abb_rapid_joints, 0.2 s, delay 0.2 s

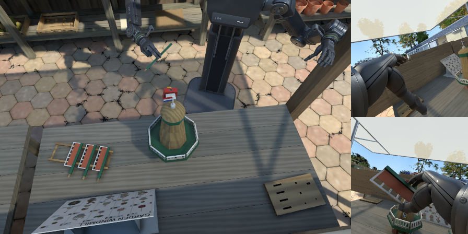R joints 36 98 -66 114 37 42 67, 435 -299 344, 33 80 -51, 67 17 72, 51, tips 13 8 104, 20 71 105, 5 71 105, -8 36 47, -18 35 42. L joints -21 38 60 136 89 -59 7, 381 371 432, 60 -45 -66, -76 -7 -64, 81, tips 13 24 95, 18 -103 96, 4 -104 97, -11 -104 94, -24 -101 75. Torso joints 768. Base. Camera 1183 -27 1123, -49 -12 -87, -25 97 1
T_ROB_R: MoveAbsJ [35.9,97.5,-65.9,113.5,37.3,41.5,67.3], vmax, fine, tool0;
T_ROB_R: g_MoveTo 50.7;
T_ROB_R: Set_thumb [13.0,7.9,104.2];
T_ROB_R: Set_index [20.4,71.2,105.3];
T_ROB_R: Set_middle [5.2,71.3,105.4];
T_ROB_R: Set_ring [-8.3,36.5,46.7];
T_ROB_R: Set_little [-18.4,34.9,42.4];
T_ROB_L: MoveAbsJ [-21.1,38.4,59.7,135.8,89.3,-59.3,6.9], vmax, fine, tool0;
T_ROB_L: g_MoveTo 80.6;
T_ROB_L: Set_thumb [12.6,24.1,95.4];
T_ROB_L: Set_index [17.9,-102.9,95.8];
T_ROB_L: Set_middle [3.7,-103.7,96.6];
T_ROB_L: Set_ring [-10.7,-103.8,93.6];
T_ROB_L: Set_little [-24.3,-100.6,75.3];
Set_torso [767.8];
Set_base [0.0,0.0,0.0];

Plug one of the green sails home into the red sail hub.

T_ROB_R: MoveAbsJ [39.6,88.3,-65.9,113.2,57.7,52.0,47.3], vmax, fine, tool0;
T_ROB_R: g_MoveTo 35.8;
T_ROB_R: Set_thumb [16.0,30.9,101.2];
T_ROB_R: Set_index [19.6,59.4,104.3];
T_ROB_R: Set_middle [4.9,59.9,103.2];
T_ROB_R: Set_ring [-8.4,36.2,46.9];
T_ROB_R: Set_little [-18.2,34.9,42.4];
T_ROB_L: Set_thumb [12.5,24.9,94.8];
T_ROB_L: Set_index [17.8,-103.1,95.7];
T_ROB_L: Set_middle [3.7,-102.8,96.7];
T_ROB_L: Set_ring [-10.8,-104.0,93.5];
T_ROB_L: Set_little [-23.9,-100.3,75.7];
Set_base [-0.1,0.0,0.0];
